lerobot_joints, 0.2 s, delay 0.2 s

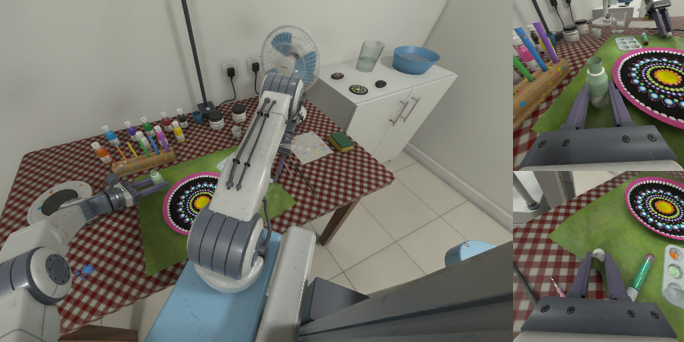R joints 89 69 69 3 90 3, 300 -543 23, 4 75 -66, 100 -6 0, 24. L joints -37 87 41 83 64 57, 666 -378 37, -32 -88 -36, -94 34 0, 32. Torso joints 644. Camera 187 -73 631, 22 -60 -76, -94 -34 0
{"right_j1.pos": 89.0, "right_j2.pos": 69.3, "right_j3.pos": 69.0, "right_j4.pos": 3.2, "right_j5.pos": 90.5, "right_j6.pos": 3.0, "right_grip.pos": 30, "left_j1.pos": -37.0, "left_j2.pos": 86.7, "left_j3.pos": 41.4, "left_j4.pos": 82.6, "left_j5.pos": 64.1, "left_j6.pos": 56.7, "left_grip.pos": 40, "t1.pos": 643.8}

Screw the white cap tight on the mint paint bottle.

{"right_j1.pos": 88.9, "right_j2.pos": 63.2, "right_j3.pos": 74.2, "right_j4.pos": 3.3, "right_j5.pos": 91.4, "right_j6.pos": 3.1, "right_grip.pos": 20, "left_j1.pos": -36.9, "left_j2.pos": 78.4, "left_j3.pos": 52.3, "left_j4.pos": 83.8, "left_j5.pos": 63.9, "left_j6.pos": 53.8, "left_grip.pos": 30, "t1.pos": 643.9}
